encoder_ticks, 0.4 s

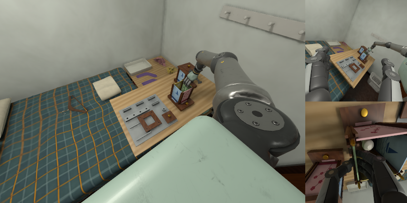R joints 79 60 -123 33 -49 39 -6, 498 -707 179, 16 11 -98, 8 99 12, 0, tips 0 -10 145, 23 6 146, 0 6 147, -23 8 146. L joints -8 134 -65 130 77 42 -157, 373 317 559, 51 -85 -9, -78 -51 38, 126, tips 0 76 145, 23 -74 147, 0 -74 147, -23 -74 147. Torso joints 904. Base. Head -35 53. Camera 114 -43 842, 49 -34 -80, -57 -82 0
2942,2730,649,2418,1485,2496,1975,0,0,-10,145,23,6,146,0,6,147,-23,8,146,1952,3576,1312,3532,2925,2528,261,126,0,76,145,23,-74,147,0,-74,147,-23,-74,147,904,0,0,2048,1651,2652

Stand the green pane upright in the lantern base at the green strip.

3032,2790,663,2520,1410,2421,1947,1,0,-11,145,23,8,147,0,8,147,-23,10,146,1953,3577,1307,3533,2927,2530,260,126,0,76,145,23,-74,147,0,-74,147,-23,-74,147,904,0,0,2048,1652,2651
